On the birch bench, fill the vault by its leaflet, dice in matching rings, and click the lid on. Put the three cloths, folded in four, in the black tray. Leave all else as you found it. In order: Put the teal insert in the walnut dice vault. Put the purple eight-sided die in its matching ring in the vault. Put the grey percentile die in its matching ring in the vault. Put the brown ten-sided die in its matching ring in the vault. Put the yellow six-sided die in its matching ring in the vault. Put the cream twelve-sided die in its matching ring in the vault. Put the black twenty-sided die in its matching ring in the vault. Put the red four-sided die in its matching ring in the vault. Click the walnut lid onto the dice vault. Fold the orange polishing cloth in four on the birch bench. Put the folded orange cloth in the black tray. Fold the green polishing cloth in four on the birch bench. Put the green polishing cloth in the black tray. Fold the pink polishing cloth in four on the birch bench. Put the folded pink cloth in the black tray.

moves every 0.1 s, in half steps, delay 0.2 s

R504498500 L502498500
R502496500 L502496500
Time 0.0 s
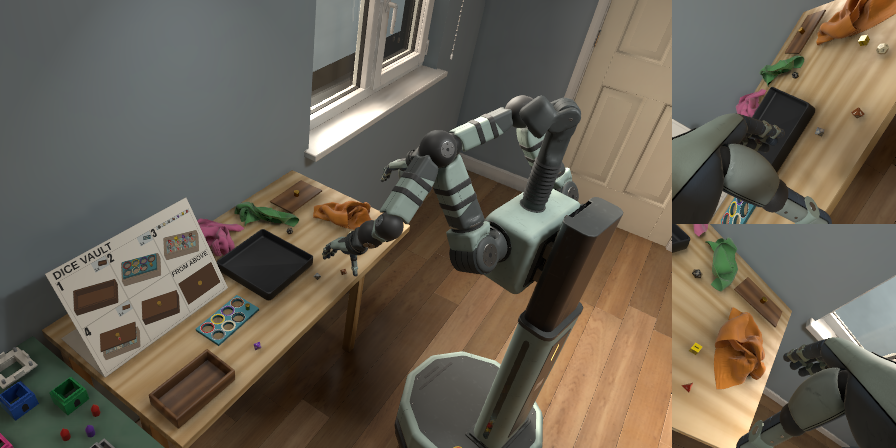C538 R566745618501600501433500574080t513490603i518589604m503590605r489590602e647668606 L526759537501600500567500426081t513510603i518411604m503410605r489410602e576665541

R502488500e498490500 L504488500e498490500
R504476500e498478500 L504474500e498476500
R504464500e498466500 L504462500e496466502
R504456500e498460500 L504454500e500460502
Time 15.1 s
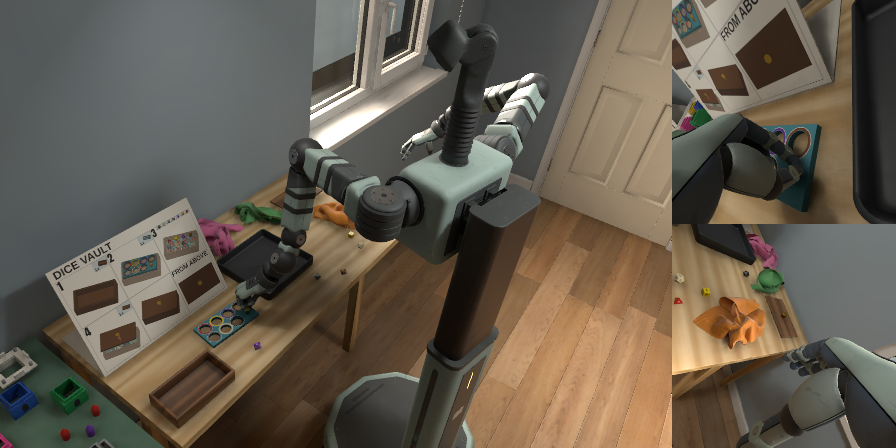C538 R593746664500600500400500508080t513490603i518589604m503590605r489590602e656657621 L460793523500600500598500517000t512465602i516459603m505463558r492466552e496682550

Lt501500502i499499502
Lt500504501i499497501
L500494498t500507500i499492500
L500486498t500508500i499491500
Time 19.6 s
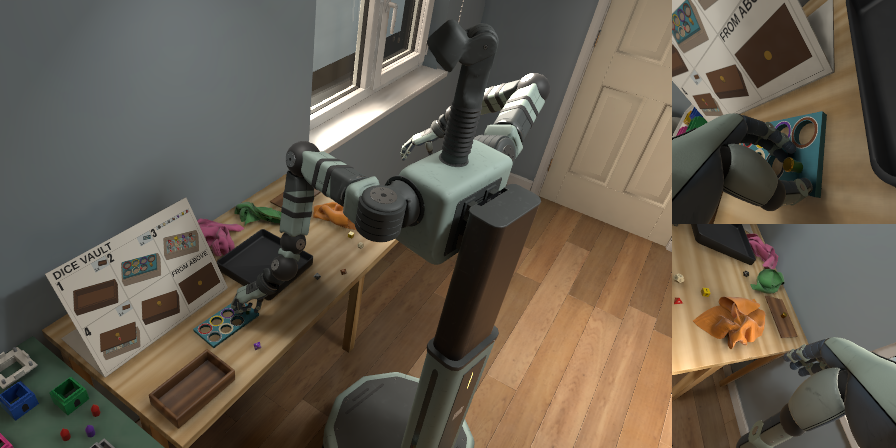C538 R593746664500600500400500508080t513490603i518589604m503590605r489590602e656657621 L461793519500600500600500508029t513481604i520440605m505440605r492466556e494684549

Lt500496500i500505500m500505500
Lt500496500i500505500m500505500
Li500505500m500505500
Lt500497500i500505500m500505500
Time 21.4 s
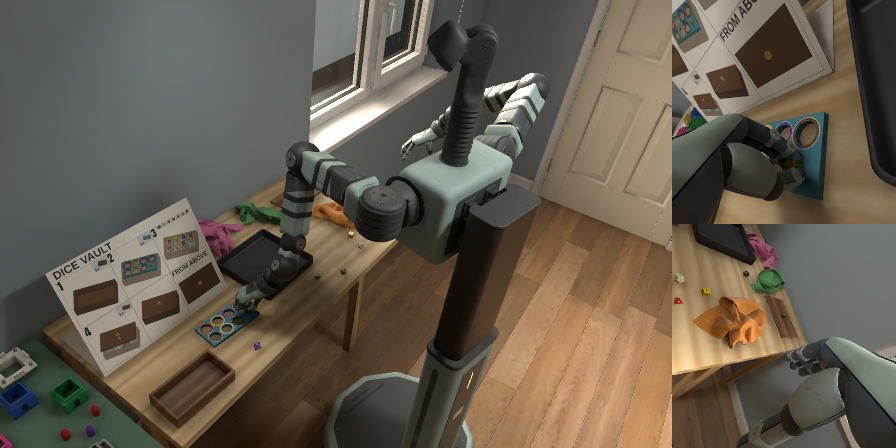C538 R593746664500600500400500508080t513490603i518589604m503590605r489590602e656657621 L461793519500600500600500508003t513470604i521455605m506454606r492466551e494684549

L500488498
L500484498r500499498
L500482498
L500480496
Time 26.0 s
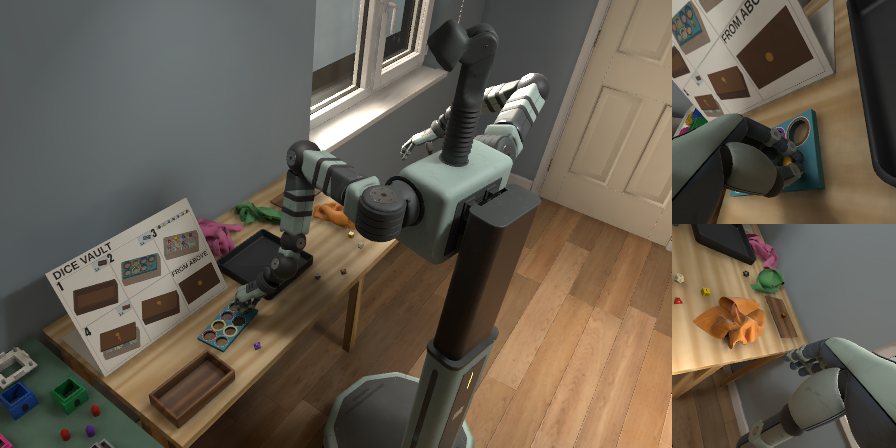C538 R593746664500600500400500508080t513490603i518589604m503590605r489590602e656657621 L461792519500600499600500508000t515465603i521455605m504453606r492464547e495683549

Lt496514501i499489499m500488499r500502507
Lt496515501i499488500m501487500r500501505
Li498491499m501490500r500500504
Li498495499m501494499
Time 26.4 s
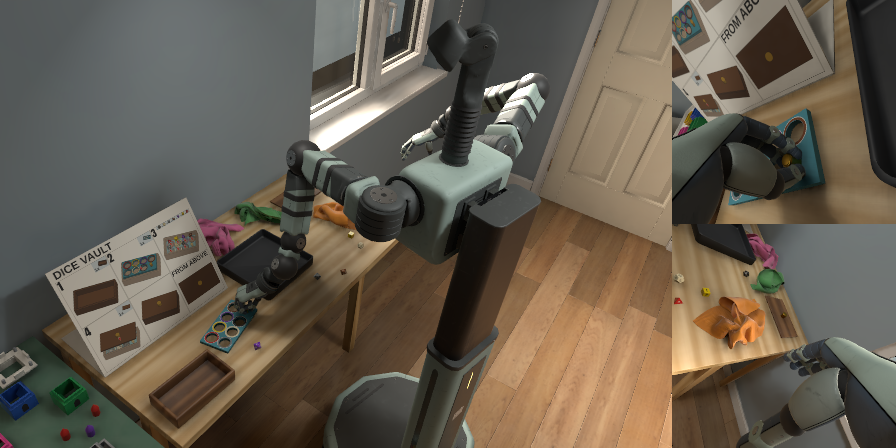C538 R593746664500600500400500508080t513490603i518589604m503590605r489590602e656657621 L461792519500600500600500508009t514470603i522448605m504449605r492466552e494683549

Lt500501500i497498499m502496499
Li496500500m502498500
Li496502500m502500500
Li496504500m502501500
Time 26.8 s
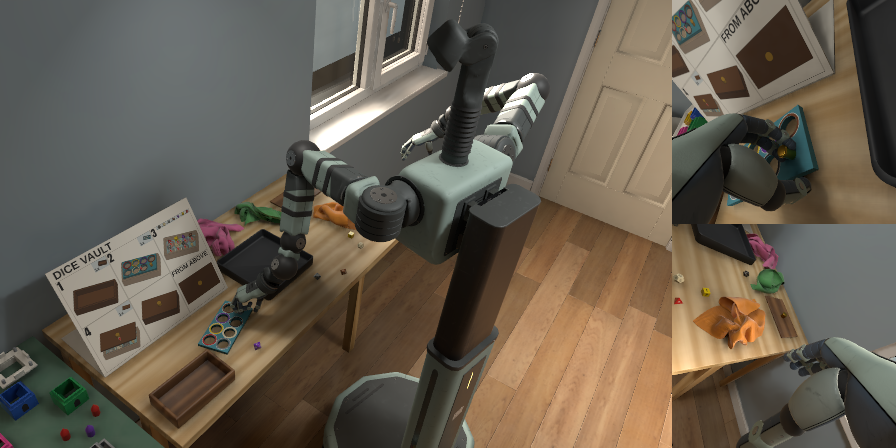C538 R593746664500600500400500508080t513490603i518589604m503590605r489590602e656657621 L461792519500600500600500508031t512480604i522437605m504438605r492466555e494683549

Li496506499m502502500
Lm502503500
Li496507499
Lm503502501
Li496507500
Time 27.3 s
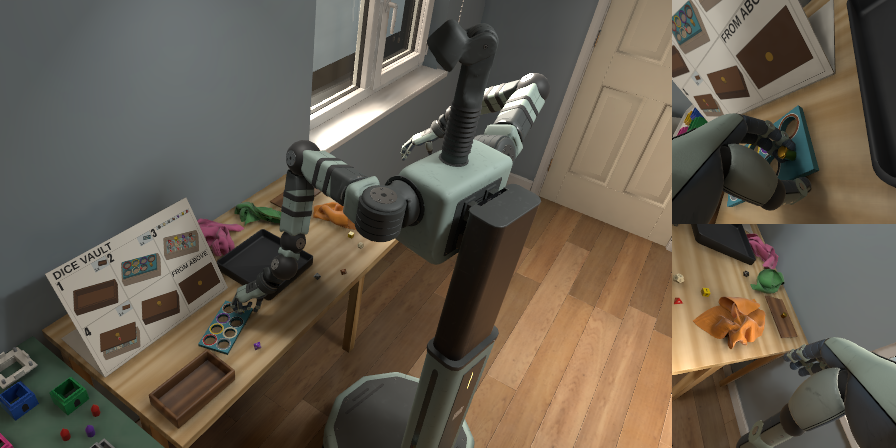C538 R593746664500600500400500508080t513490603i518589604m503590605r489590602e656657621 L461792519500600500600500508029t512480604i521438605m504440605r492466555e494683549

Li501500500m500501500
L500492496i502498501
L500484496
L500474496i502498500
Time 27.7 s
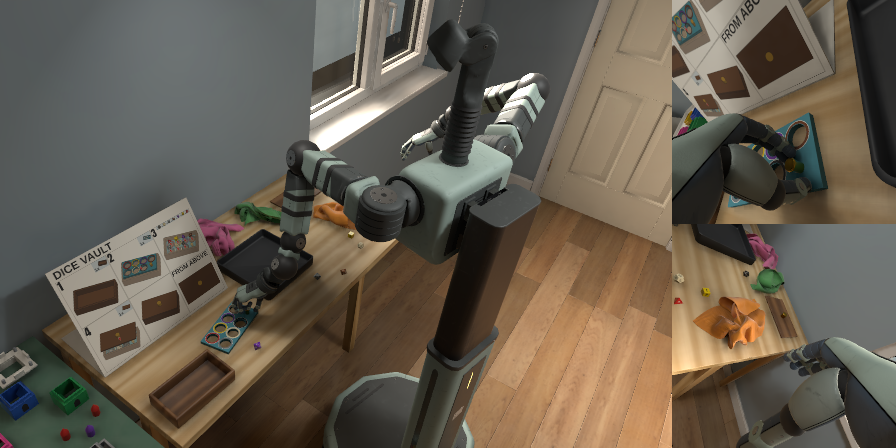C538 R593746664500600500400500508080t513490603i518589604m503590605r489590602e656657621 L461792519500600500600500508025t512480604i518443605m506441605r492466555e494683549

L498470494
L488474489500496500500
L479484483500492500500
L471492477500492500500
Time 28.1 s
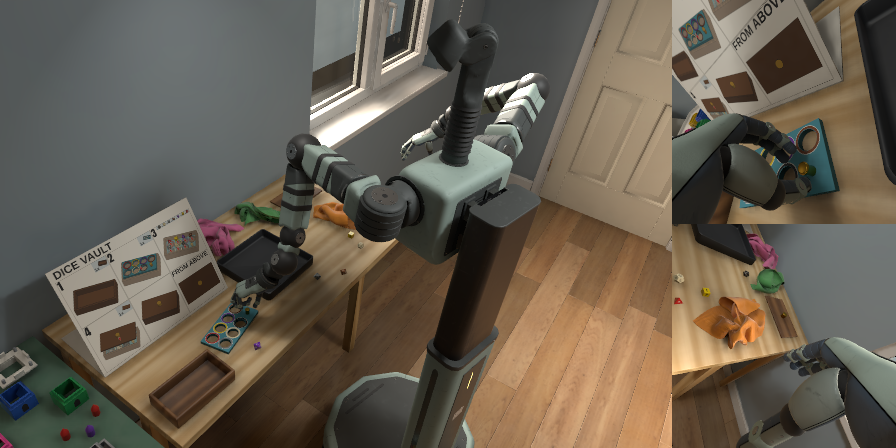C538 R593746664500600500400500508080t513490603i518589604m503590605r489590602e656657621 L461787518500600500600500508026t512480604i520441605m506442605r492466555e494678549

L469494473502492500500
L469496473502490500500
L469496473500490500500
L475496479500492500500
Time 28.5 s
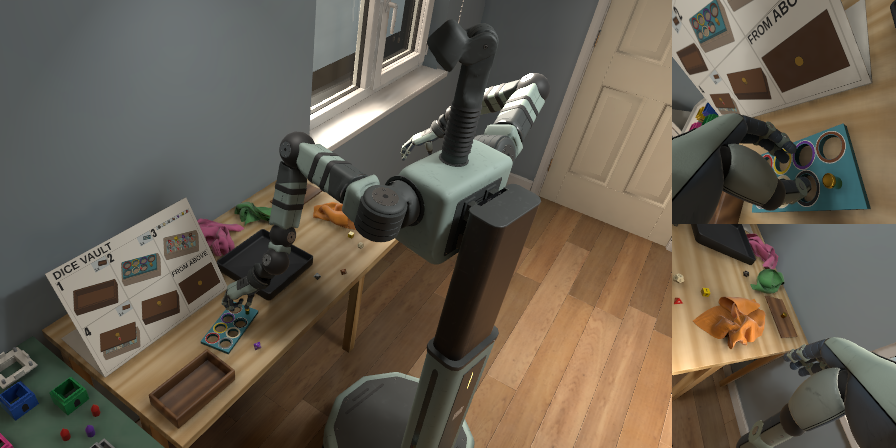C538 R593746664500600500400500508080t513490603i518589604m503590605r489590602e656657621 L455785514500600500599500515026t512480604i520441605m506442605r492466555e490676546

L481496485500494500500
L490498490
hold
hold
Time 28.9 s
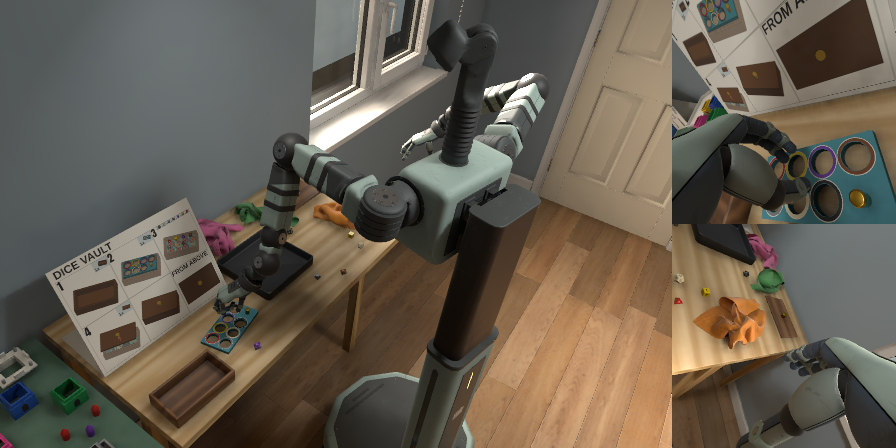C538 R593746664500600500400500508080t513490603i518589604m503590605r489590602e656657621 L450784510500600500598500520026t512480604i520441605m506442605r492466555e487675542

hold
Lm499500500
Lt500506501i499493502m499505497
Lt500516502i497483502m499517484
Lt500525500i495477500m499520470
Lt500524498i495478497m499515466
Li498486497m500506477
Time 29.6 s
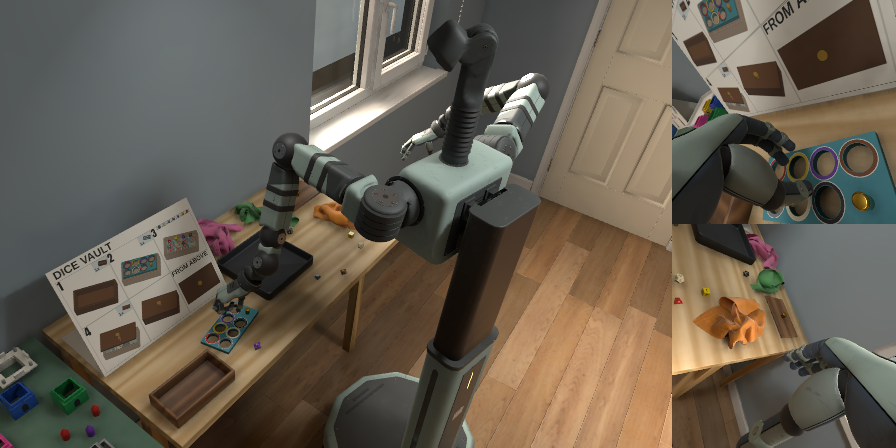C538 R593746664500600500400500508080t513490603i518589604m503590605r489590602e656657621 L450784510500600500598500520033t512486605i519433607m505449600r492466555e486674542

Li497494498m501500488
Lm501500494
hold
Lt500494501i499502501
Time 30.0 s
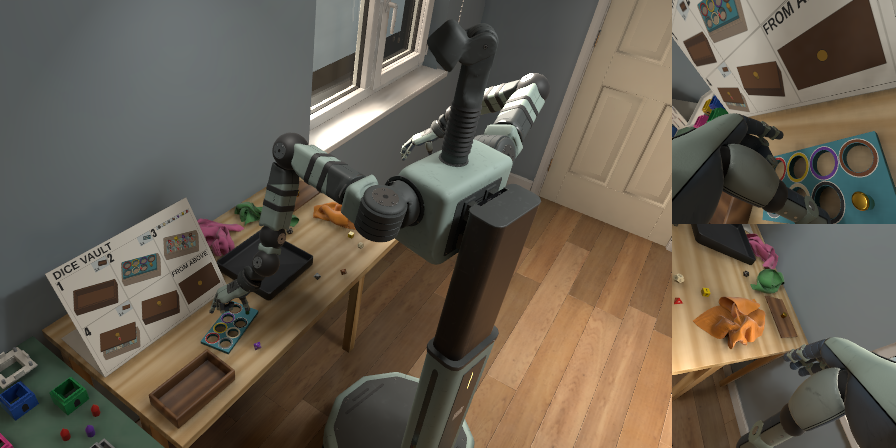C538 R593746664500600500400500508080t513490603i518589604m503590605r489590602e656657621 L450784510500600500598500520059t512509604i515411604m504464566r492466555e486674542

L500500496500498500500t500491501i499505501
L502502494500496500500t500488500i500509501
L502506494500494500500t500489500i500509500
L502506494500494500500t500489500i500509500
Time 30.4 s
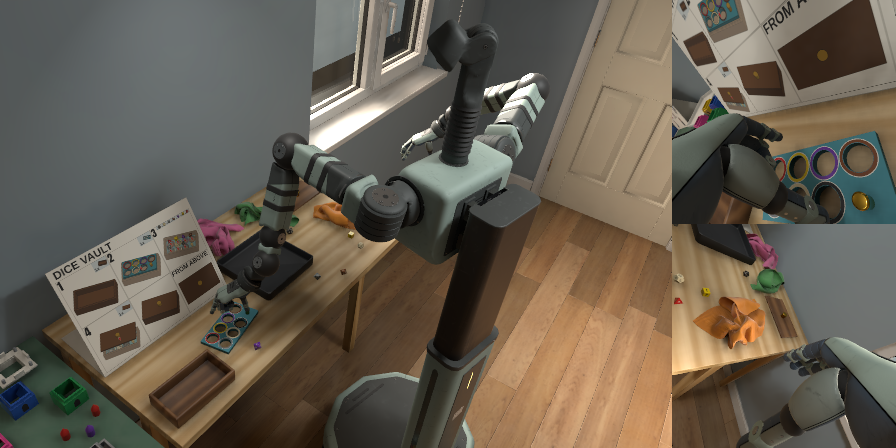C538 R593746664500600500400500508080t513490603i518589604m503590605r489590602e656657621 L450784510500600500598500521053t512505604i513414605m505464562r492466555e486674542

L502506494500494500500t500489500i500509499
L502506492500494500500t500495500i500510500e504508506
L500506492500494500500t500497500i500506500
L502506494500494500500t500497500i500504500
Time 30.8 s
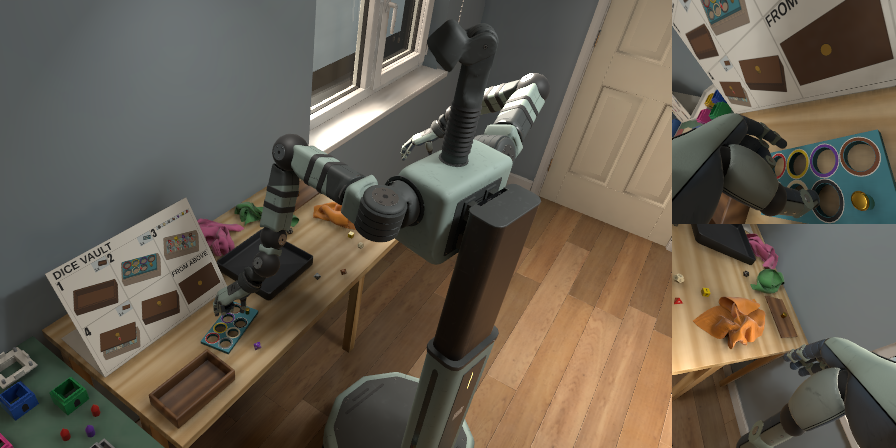C538 R593746664500600500400500508080t513490603i518589604m503590605r489590602e656657621 L450786509500600500597500525033t512491604i513427605m505464562r492466555e486675542

L502506494500494500500t501500500
L502506494500494500500t501493499i501509499m500500499r500500499
L500506494500494500500t500499500i500502500m500499500r499500500
L500506494500492500500t500495500i500505500r499500500
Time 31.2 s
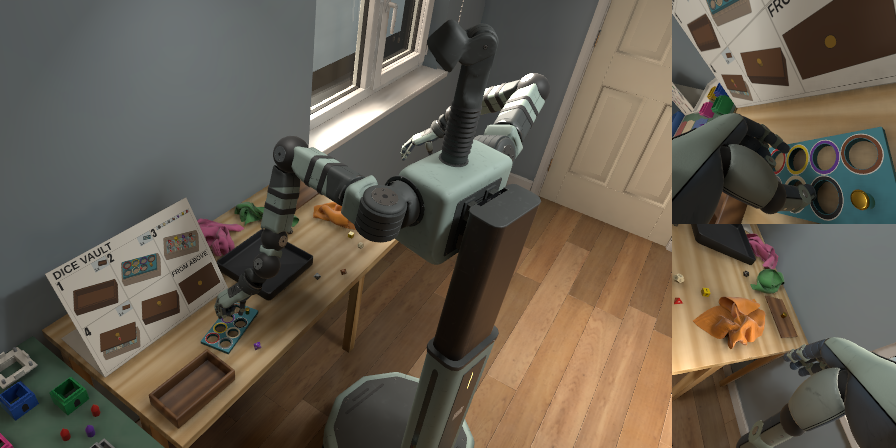C538 R593746664500600500400500508080t513490603i518589604m503590605r489590602e656657621 L450787508500600500596500529026t513487604i513434605m505464562r492466555e487677543

L502506494500492500500t499502500i499497500m500500501r500500501
L502506494502494500500
L502506494500494500500t500502500
L502506494500494500500
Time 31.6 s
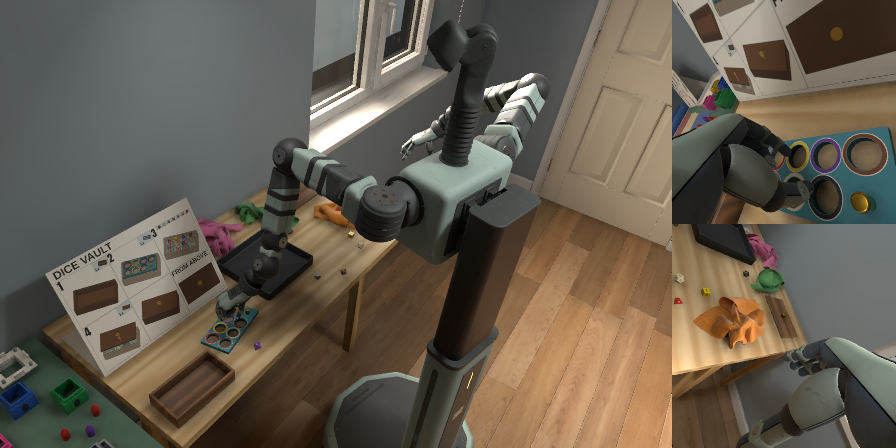C538 R593746664500600500400500508080t513490603i518589604m503590605r489590602e656657621 L450788507500600500594500534021t513484604i513438605m505463562r491466555e487678542

L502508494500496500500
L500512494500498500500
L500514496500498500500
L500514498
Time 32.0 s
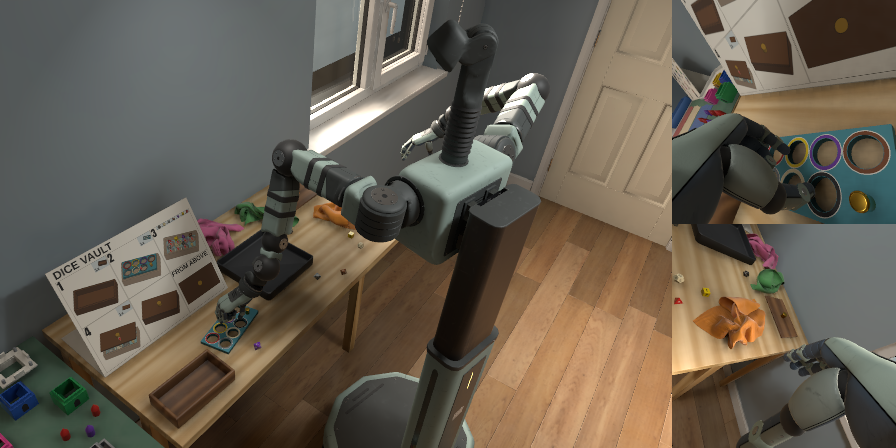C538 R593746664500600500400500508080t513490603i518589604m503590605r489590602e656657621 L451790507500600500593500538024t513486604i512435605m505463563r492466556e486679542

L500512498
L500508498
hold
hold
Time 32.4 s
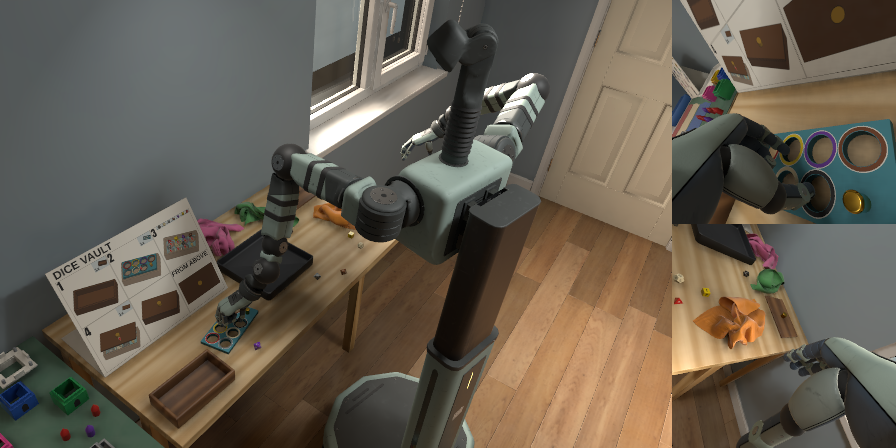C538 R593746664500600500400500508080t513490603i518589604m503590605r489590602e656657621 L451793507500600500592500538024t513486604i512435605m505463563r492466556e486682542

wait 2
L500504496
L500506498
L500506498
L500504498
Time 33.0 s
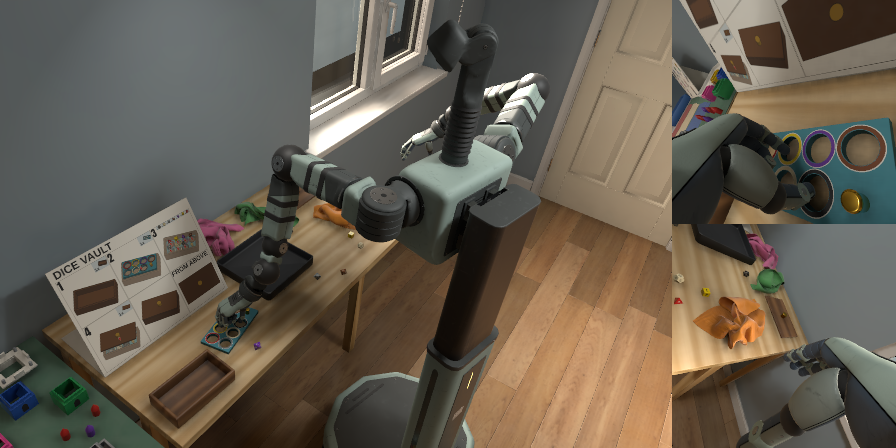C538 R593746664500600500400500508080t513490603i518589604m503590605r489590602e656657621 L451793506500600500592500539024t513486604i512435605m505463563r492466556e486683542

L500506498
L500506498
L500506498
L500504498
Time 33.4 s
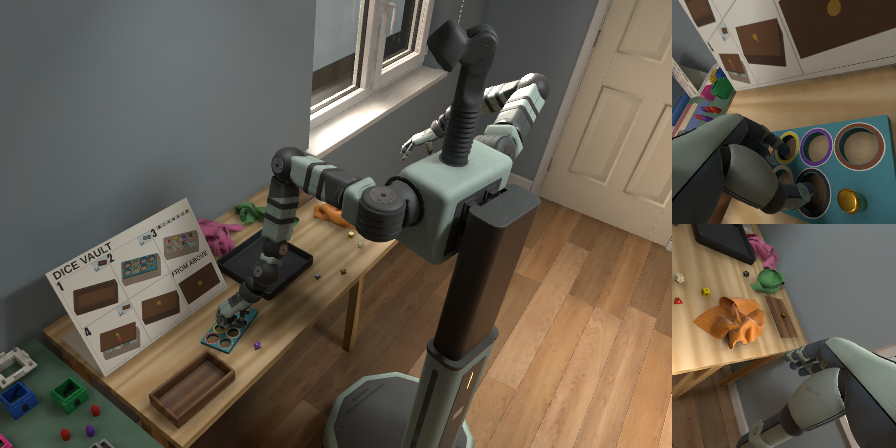C538 R593746664500600500400500508080t513490603i518589604m503590605r489590602e656657621 L451795506500600500592500538024t513486604i512435605m505463563r492466556e486684541

L500504496
L502506496
L502506498
L500506498502500500500
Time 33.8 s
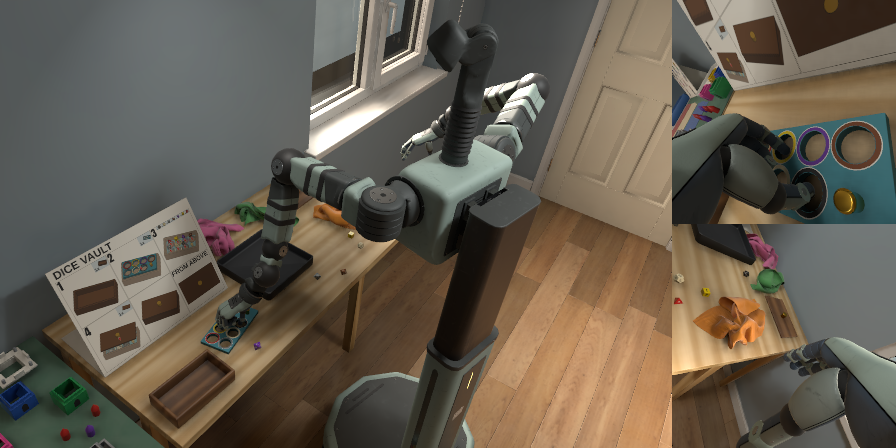C538 R593746664500600500400500508080t513490603i518589604m503590605r489590602e656657621 L451796506500600500592500539024t513486604i512435605m505463563r492466556e486685541

L500500498
hold
hold
hold
